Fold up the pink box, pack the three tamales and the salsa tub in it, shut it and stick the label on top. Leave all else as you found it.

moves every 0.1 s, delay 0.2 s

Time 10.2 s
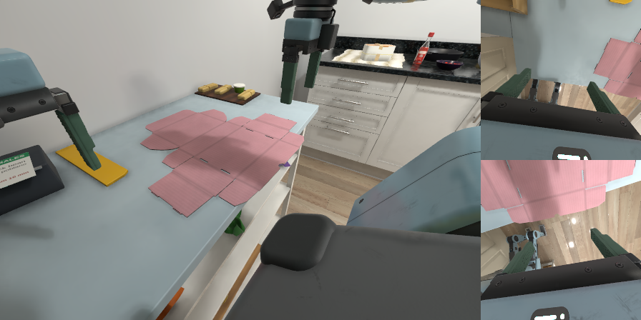C538 R531534358501600499560500580110e596492320 L443537292500600500560500580110e420499220 E446537

hold
B500499500
B500497500
B499494500
B499491500
B499488500
B499485499
B498483499
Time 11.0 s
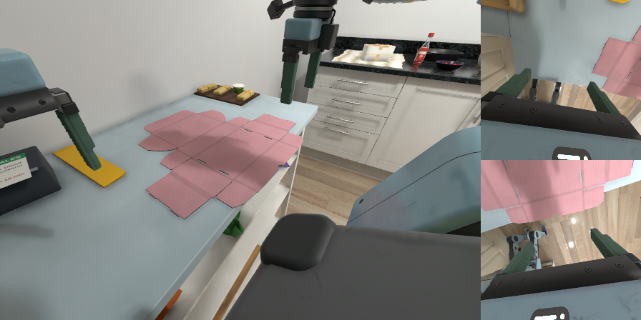C538 R531534358501600499560500580110e596492320 L443537292500600500560500580110e420499220 E446537

B498480499
B498477500
B497475500
B497473499
B497471499
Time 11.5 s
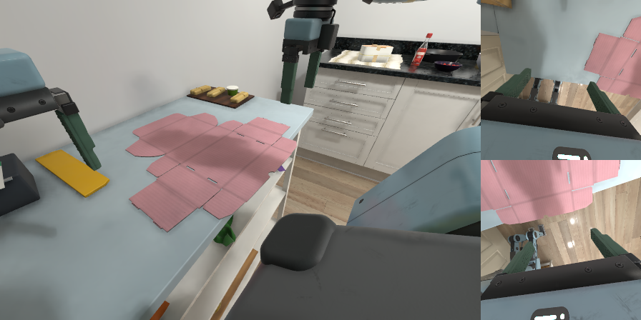C538 R531534358501600499560500580110e596492320 L443537292500600500560500580110e420499220 E446537

B497468499
B497467499
B497466499
B496464499
B496463499
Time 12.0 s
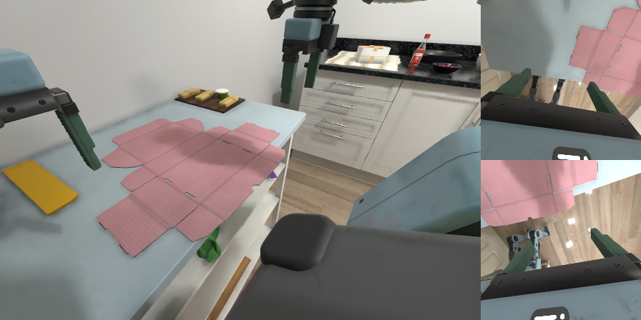C538 R531534358501600499560500580110e596492319 L443537292500600500560500580110e420499220 E446537

B496462499
B496461499
B496460499
B496460499
B496461499
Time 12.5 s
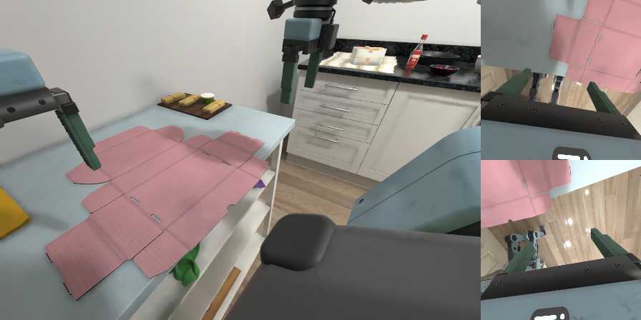C538 R531534358501600499560500580110e596492320 L443537292500600500560500580110e420499220 E446537

B496461499
B496461499
B496462499
B497463499
B497464499
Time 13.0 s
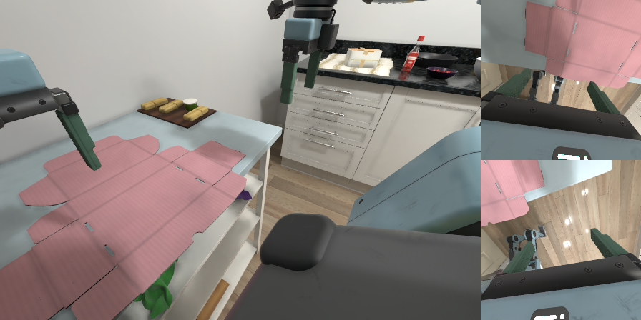C538 R531534358501600499560500580110e596492320 L443537292500600500560500580110e420499220 E446537

B496465499
B496467499
B497468499
B497470499
B497472500
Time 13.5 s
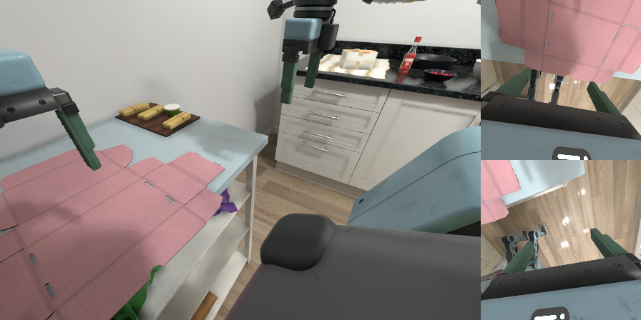C538 R531534358501600499560500580110e596492319 L443537292500600500560500580110e420499220 E446537

B498475500
B498477499
B498479499
B498482500
B498485500
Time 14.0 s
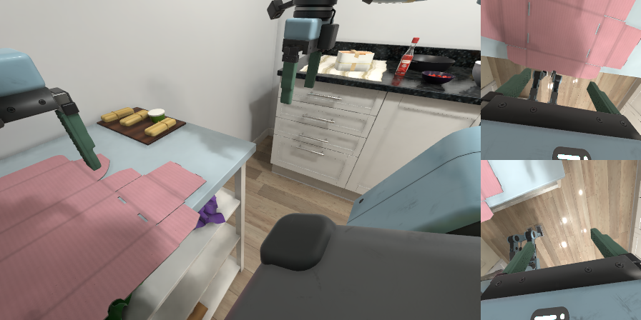C538 R531534358501600499560500580110e596492320 L443537292500600500560500580110e420499220 E446537

B499487499
B499490499
B499493500
B500496500
hold
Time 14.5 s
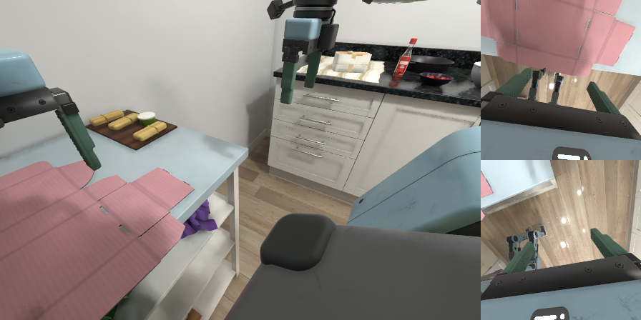C538 R531534358501600499560500580110e596492319 L443537292500600500560500580110e420499220 E446537

hold
hold
hold
hold
hold
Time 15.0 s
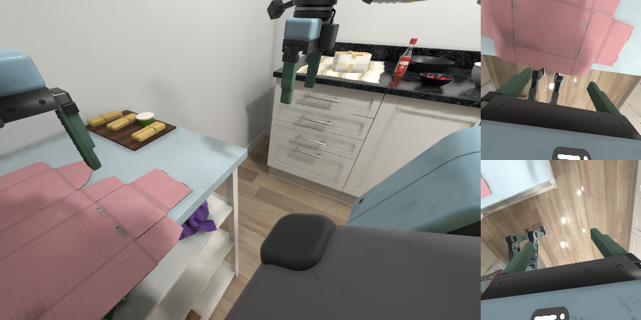C538 R531534358501600499560500580110e596492320 L443537292500600500560500580110e420499220 E446537

hold
E513501
E539502
E573503
E604504
E626505
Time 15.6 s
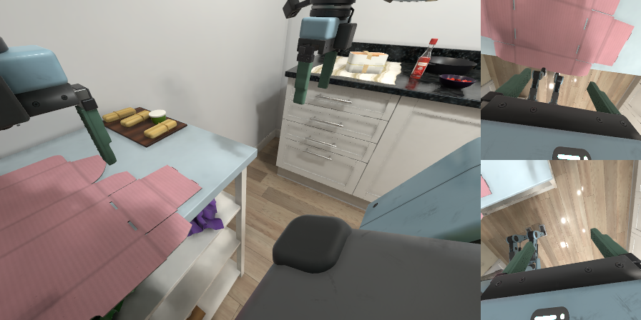C538 R542534355501600499567500574110e604492311 L449537296500600500567500575110e419499227 E451538

E634506
E628506
E606505
E573503
hold
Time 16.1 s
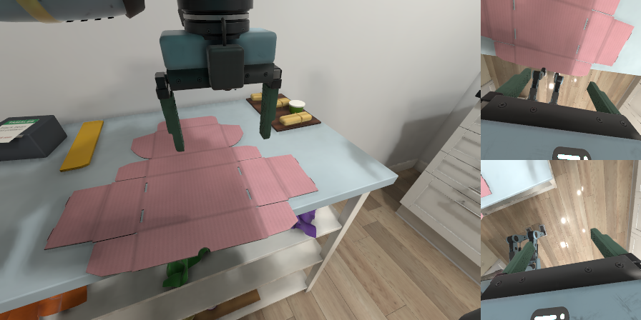C540 R608533302500600499599500517110e630492229 L499536313500600500598500518110e433499277 E489539

hold
hold
hold
hold
hold
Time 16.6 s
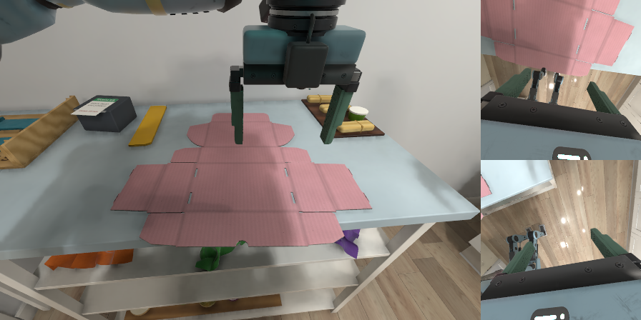C540 R619533280500600499600500498110e627492204 L514536312500600500600500499110e442498288 E500540

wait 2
R501501499
R502503498500501501500
R504506498500502503500
R505509497501503504500e510515497
R506511497501504504500e512519496
R506514497501504505500e512521496
R505517497500504506500e513524497
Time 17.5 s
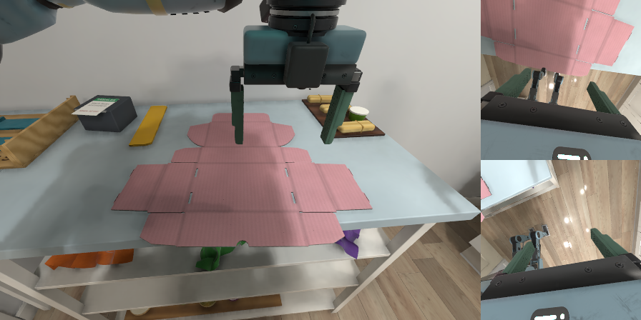C540 R621536279495600500600505495110e629495203 L514536312500600500600500499110e442498288 E500540

R504519498500504507500e515529499
R502521500500504507500e515531501
R498524502499504508500e514533505
R494525505499503508500e514537509
R490525509499501508500e513538513
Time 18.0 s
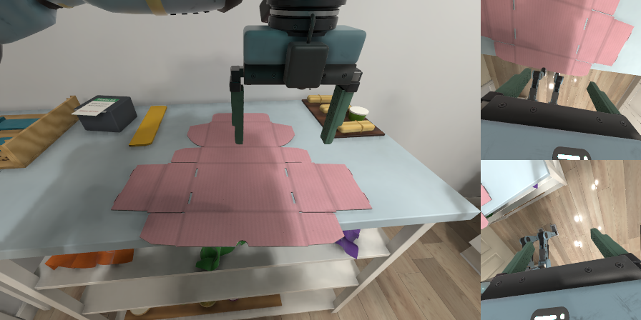C540 R623547278483599502598517487110e637509202 L514536312500600500600500499110e442498288 E500540

R485524512499500507500e510535518
R480523514498499507500e508535522
R476520516498499506500e506533526
R473516518499499505500e504527528
R470513518499498504500
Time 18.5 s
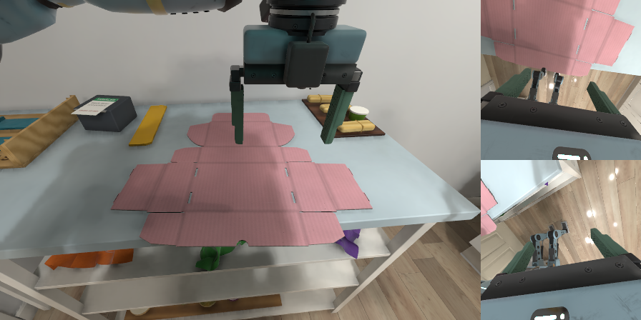C540 R615559284469595499594530485110e643529210 L514536312500600500600500499110e442498288 E500540

R467509518499498504500
R465506518498498503500e496514534 Le501500500
R464502517499497501500e494507535
R459498518499496499500e492502540
R461497516499496497500e491498537
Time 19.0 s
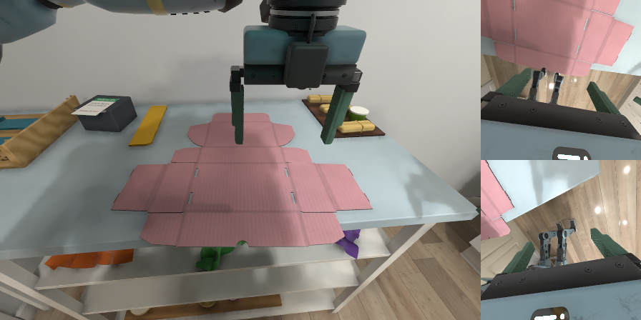C540 R599565293463593496592536487110e643541226 L514536312500600500600500499110e442498288 E500540

R465496513500496496500e490495533
R466494511501496495500e489491531
R468493509501497494500e487486530
R471493507501498493500e487484527
R474493506501498492500e486483525 Le499500500
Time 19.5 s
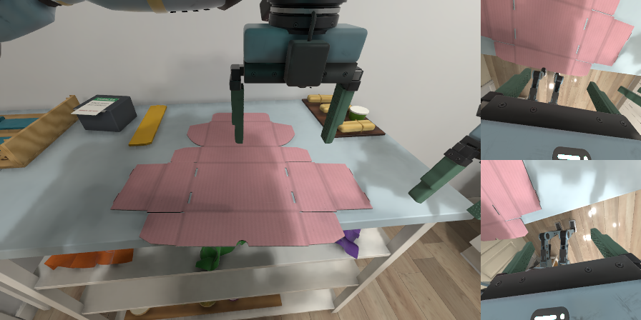C540 R578563301471595493596529495110e638539246 L514536312500600500600500499110e442498288 E500540

R477493505502498492500e485482522
R480492503503499492500e485480519
R483493502503500492500e487479514
R486494502502500493500e487479512
R489494502502500493500e490483509
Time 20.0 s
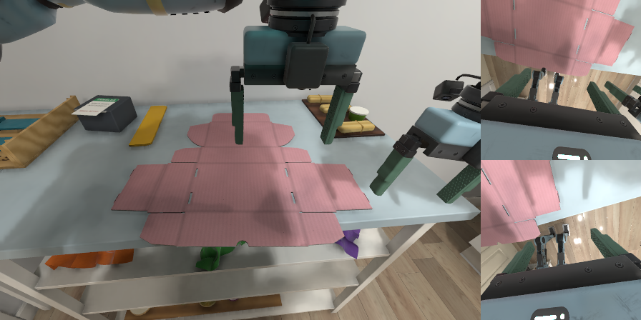C540 R566559304486599495599514498110e630530259 L514536312500600500600500499110e442498288 E500540

R491494502503500494500e490486508
R493496501502500495500e492489506
R495497500501500496500e493491505
R496497500501500497500e495492503
Re497494501
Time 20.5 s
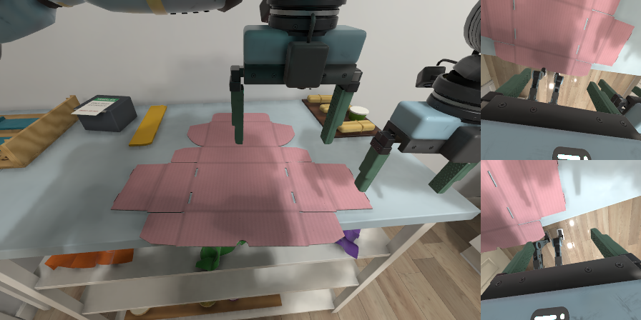C540 R561556305498600499600502498110e625521265 L514536312500600500600500499110e442498288 E500540

hold
hold
R481507511501500500490 L482511499500500500460
R461514521 L464521499500500500460
R451517526 L455525500500500500460
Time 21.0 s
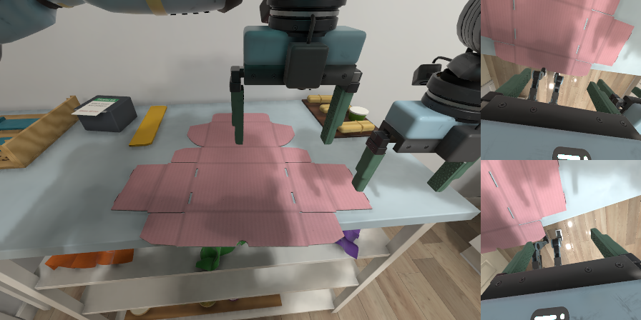C540 R559556306500600500600500498110e623519265 L513537312500600500600500499110e442498288 E500540

R453516525e462499531 L456525499500500500460
R456516524e460499528 L458524497500500500460
R455516524e459502526 L458524497499500500460
R454516525e457504524 L457524499499500500460
R454517525e455507522 L457525499500500500465
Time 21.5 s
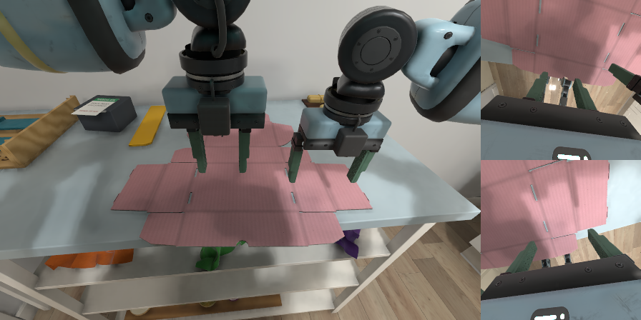C540 R535565319500600500600500498100e604518282 L490550311500600501600500499043e418505290 E500540

R454517524e453507519 L458524498
R458515522 L458524498
R474509514 L458524499e464516485
R491504505 L458524499e466516483
L459524498500501501500e468514481
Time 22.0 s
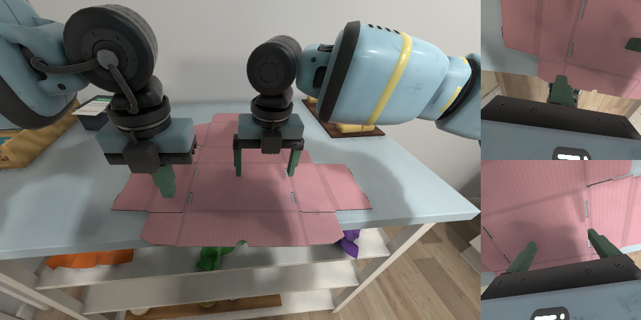C540 R511574332501600500600499498100e580521294 L467564311501600500600499499000e396514286 E500540

L462522498
L476514499
L491505500
L500500500
hold
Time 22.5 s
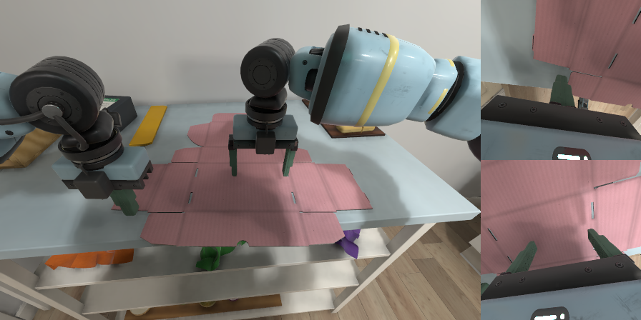C540 R511574333500600501600500498100e578522294 L449574310500600500600500498000e380521277 E500540

hold
hold
R502511499 L502511499
R503522499 L504521499
R502524500 L504519499
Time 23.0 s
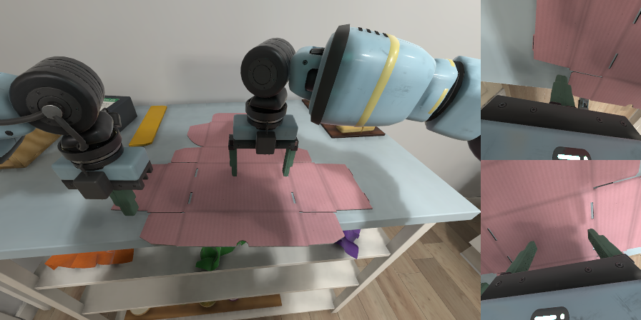C540 R511574333500600501600500498100e578522294 L449574310500600500600500498000e380521277 E500540

R500519500500501500500 L504511500
R500512500 L507505500
L511504500
L511498500499500499500
L508492500
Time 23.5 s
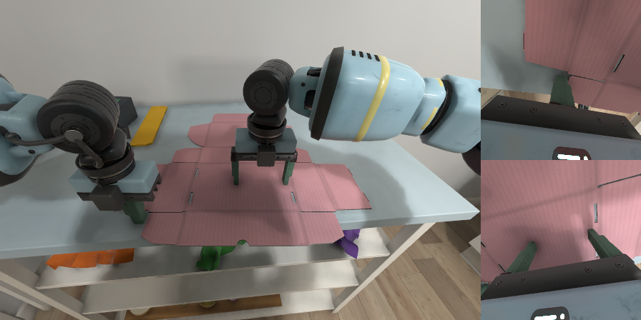C540 R512581333500600501600500498100e579526296 L451580310499600501600501498000e381524279 E500540

L508485501
L510481501
L514480501e510485503
L518479502e512486505
L525482502e517489509
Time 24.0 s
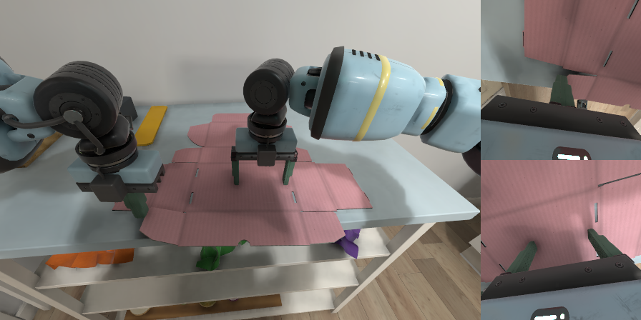C540 R512581333500600501600500499100e579526295 L454574310498600500600502498000e384522281 E500540

L530489502e521491512
L537499502
L538507502
L534512501
L530517501
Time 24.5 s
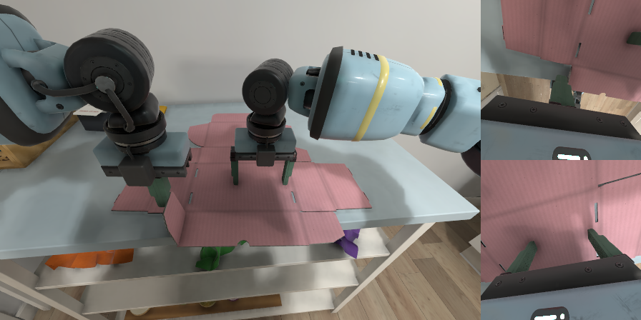C540 R511581333500600501600500499100e579526295 L468567310499600500600501498000e393516285 E500540

L522523501
L515526501e513508508
L508522501
L503512504
L498497519
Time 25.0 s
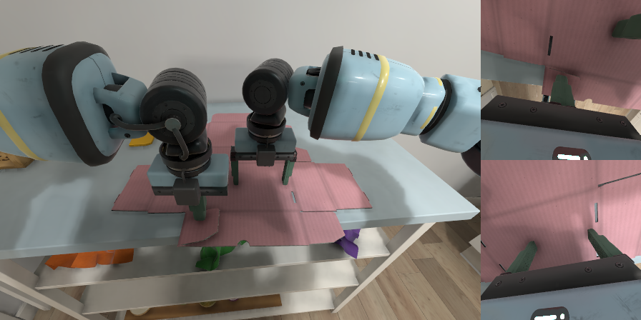C540 R511581333500600501600500499100e579526295 L481578309500600500600500498000e405519292 E500540

L492485537
L481484546
L473489545
L468497543e493502498
L466502543
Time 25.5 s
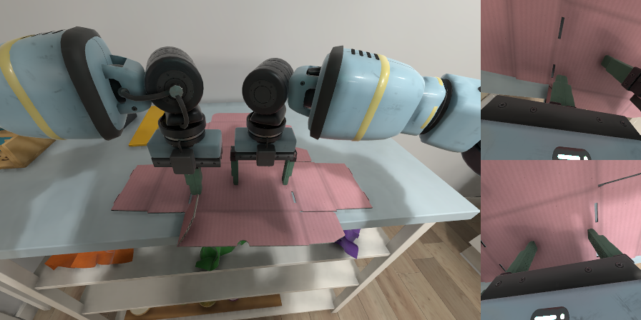C540 R511581333500600501600500498100e579526295 L476573324500600500600500498000e406519293 E500540

L465503543
L465504543
L465503543
L468503540
L481502525
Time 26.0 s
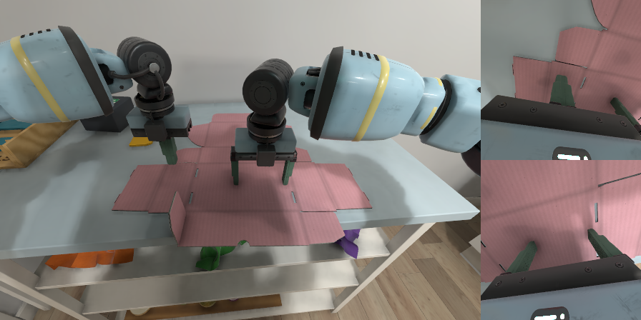C540 R511581333500600501600500498100e579526295 L457574347500600500600500498000e403523293 E500540

L494501509
hold
hold
hold
hold
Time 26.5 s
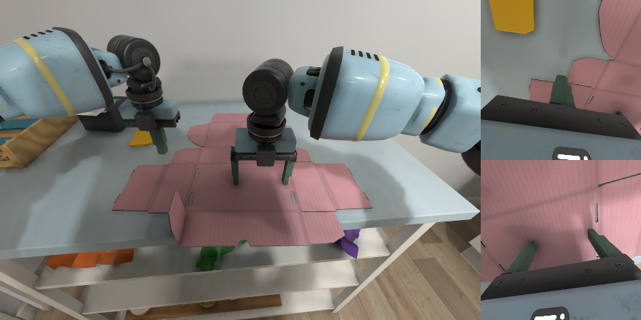C540 R511581333500600501600500498100e579526295 L450574356500600500600500498000e405525294 E500540

L500501502
L501502503
hold
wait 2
L499512500
L499523500
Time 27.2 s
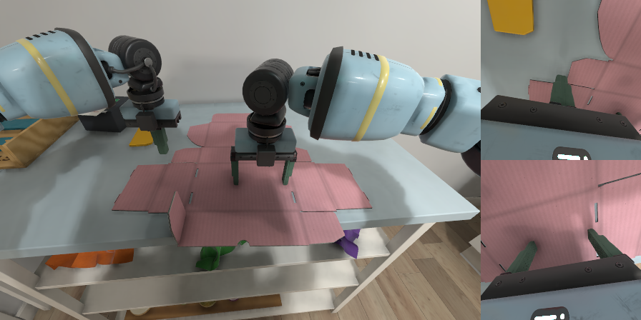C540 R511581333500600501600500498100e579526295 L451574356500600500600500498000e406525294 E500540

L500522501
L503513501
L508509501
L513508501
L514502501e508496502
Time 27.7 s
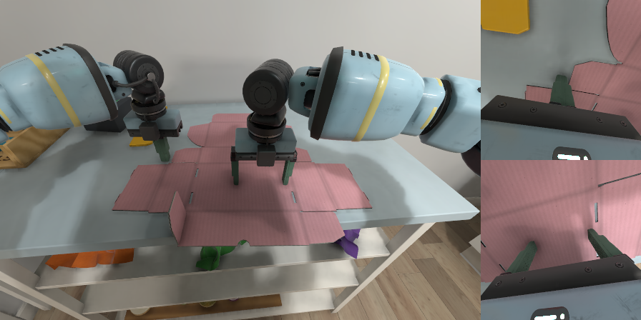C540 R511581333500600501600500498100e579526296 L451580356500600501600500498000e405528295 E500540

L512496501
L508488501
L510482500
L515479500
L519479500
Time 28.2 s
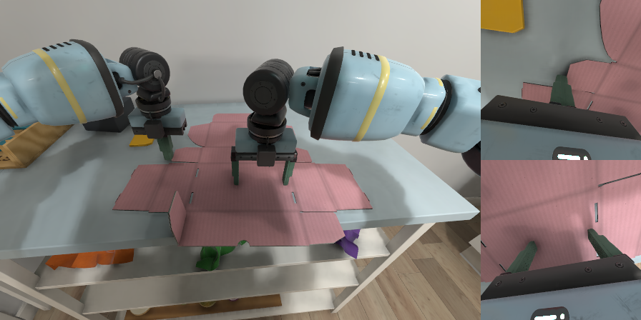C540 R512581333500600501600500498100e579526295 L453578356499600500600501499000e408526295 E500540

L526483500
L532488500
L540499500
L542511501
L535514502
